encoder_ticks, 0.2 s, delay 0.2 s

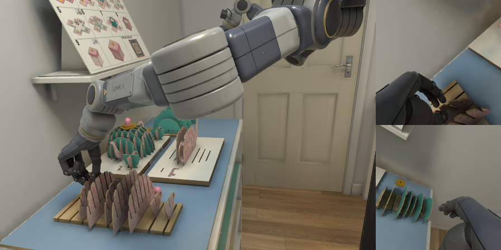R joints 50 71 -52 99 51 -97 27, 540 -269 316, 0 0 -100, 100 0 0, 96, tips 15 -12 123, 21 106 124, 4 106 125, -13 107 122, -28 104 102. L joints 77 78 -104 87 58 -46 38, 515 429 102, -5 -2 -100, -97 -26 5, 12, tips 15 -33 125, 24 -60 126, 6 -61 125, -10 -40 66, -21 -39 60. Torso joints 692. Base. Camera -56 787 436, 56 -77 -32, -82 -57 -6
2615,2850,1461,3169,2633,946,2355,96,15,-12,123,21,106,124,4,106,125,-13,107,122,-28,104,102,2924,2939,864,3036,2708,1522,2482,12,15,-33,125,24,-60,126,6,-61,125,-10,-40,66,-21,-39,60,692,0,0,2048

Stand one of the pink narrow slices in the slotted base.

2616,2850,1461,3169,2633,946,2355,96,15,-12,123,21,106,124,4,106,125,-13,107,122,-28,104,102,2924,2927,859,3031,2694,1529,2485,12,15,-33,125,24,-60,126,6,-60,125,-10,-40,66,-20,-39,60,692,0,0,2048
